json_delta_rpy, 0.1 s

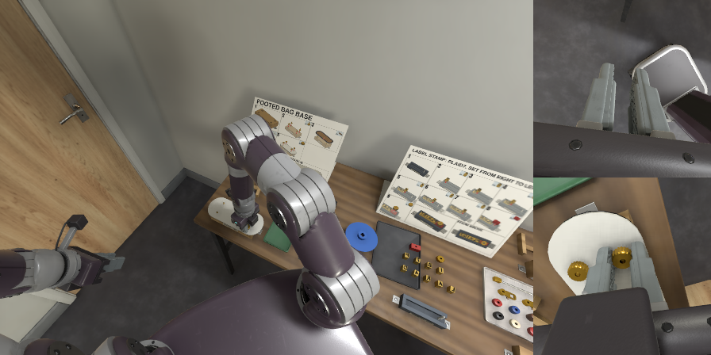R 403 -115 60, 0 0 -100, -47 88 0, 19. L 331 246 294, 30 -27 -92, -67 -74 -1, 18. Base. Head -23 53. Camera 11 -28 885, 56 -24 -80, -39 -92 0

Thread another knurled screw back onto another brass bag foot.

{"right": {"position": {"x": -0.4, "y": -0.4, "z": -0.1}, "rotation": {"roll": 0.0, "pitch": 0.0, "yaw": 11.7}, "grip": 0.36}}
